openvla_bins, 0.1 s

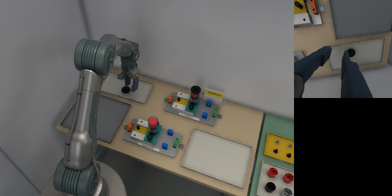R -94 -71 1473, -5 58 82, -69 -61 39, 34. Base. Camera 1261, -2 -61 -79

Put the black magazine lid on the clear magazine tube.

120 123 145 129 124 123 95 128 128 128
